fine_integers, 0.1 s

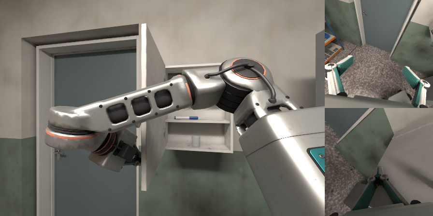R 518 -248 1299, 39 -73 -56, 12 -56 82, 0. L 423 302 1447, 71 -33 -62, -48 -88 -7, 144. Camera 116 -50 1480, 83 -56 0, -56 -83 0
51764,-24808,129855,21597,3624,3767,0,42302,30245,144725,26058,-7102,12857,14400

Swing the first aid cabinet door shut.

48865,-28735,129913,22125,2944,4634,0,42271,30158,144764,26079,-7103,12861,14400
